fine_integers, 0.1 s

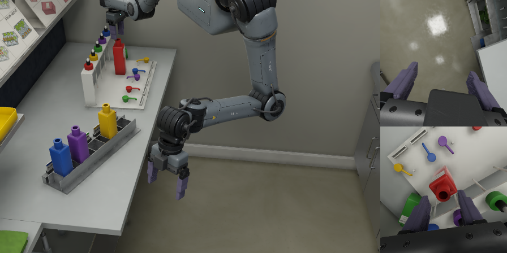R 103 -789 228, 0 0 -100, 80 60 0, 52. L 343 351 295, 16 7 -99, 42 -91 0, 94. Base. Camera 693 1194 1183, -36 -72 -60, -90 44 1
10290,-78856,22832,13991,28090,50,5165,34289,35137,29479,-30201,-6687,-2617,9400,0,0,0

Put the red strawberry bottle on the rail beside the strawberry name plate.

10297,-78997,21032,13978,28096,49,5165,34305,35147,29463,-30201,-6688,-2616,9400,-5,-5,-3
